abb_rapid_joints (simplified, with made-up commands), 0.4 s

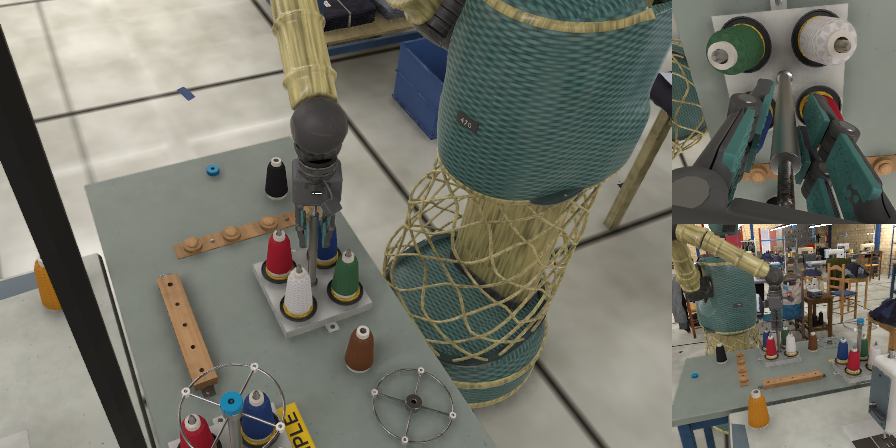R joints 133 14 50 107 -51 -59 12, 654 56 168, 0 0 -100, 82 -57 0, 27. Torso joints 531. Base. Camera 1147 662 980, -47 -52 -71, -78 62 6
MoveAbsJ [132.9,13.9,50.2,107.0,-51.5,-58.7,11.5], v10, fine, tool0;
g_MoveTo 27.2;
Set_torso [530.8];
Set_base [0.0,0.0,0.0];

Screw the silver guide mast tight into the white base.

MoveAbsJ [126.4,18.5,58.1,107.2,-59.7,-65.2,-32.5], v80, fine, tool0;
Set_torso [531.9];
